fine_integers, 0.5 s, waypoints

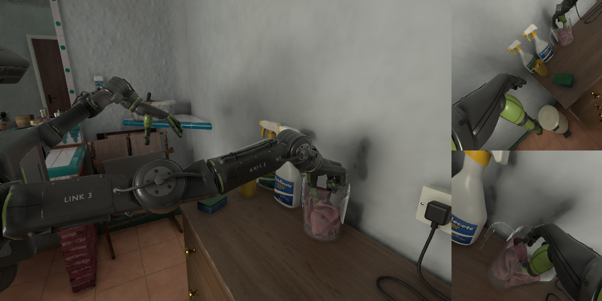R 792 -289 119, 25 2 -97, 97 4 25, 41, tips 15 19 124, 24 75 125, 6 75 125, -10 40 67, -21 39 59. L 452 135 229, 18 -5 -98, -94 27 -18, 96, tips 15 12 123, 21 -106 124, 4 -106 125, -13 -107 122, -28 -104 102. Camera 282 -696 427, 43 86 -29, 89 -45 -2
79245,-28910,11861,20454,21329,2793,4119,1461,1888,12413,2370,7506,12515,622,7507,12518,-992,4016,6656,-2121,3870,5932,45216,13522,22899,-18155,24139,-2209,9600,1507,1199,12309,2108,-10565,12424,399,-10619,12530,-1253,-10690,12154,-2813,-10437,10222

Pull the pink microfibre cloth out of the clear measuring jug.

79354,-28834,11463,20372,21254,2928,4240,1503,1736,12511,2366,7445,12511,620,7542,12516,-996,4021,6675,-2045,3881,5849,45208,13547,22897,-18159,24140,-2214,9600,1506,1199,12309,2108,-10565,12424,399,-10619,12530,-1253,-10690,12154,-2813,-10437,10222
